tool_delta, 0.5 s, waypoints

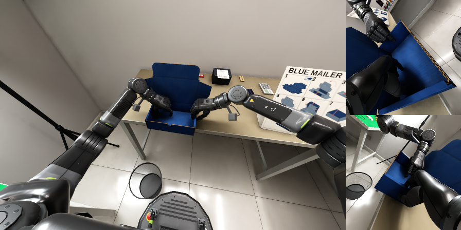R 105 463 378, -25 96 7, -94 -26 20, 1, tips 15 34 124, 17 54 125, 6 46 67, -10 40 63, -21 40 56. L -57 494 434, 2 99 15, -99 0 15, 32, tips 13 -15 124, 14 -81 125, 6 -43 73, -10 -40 65, -22 -40 58. Base. Head 10 43. Camera 1311, -1 76 65, 100 2 0

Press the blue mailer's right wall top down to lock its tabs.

R501495517501502500499t501512497i502490496m500500498r500501495l500501496 L503502512499502500505t501504500i501498500m500500500r500500500l500500499 B500500500 E501500
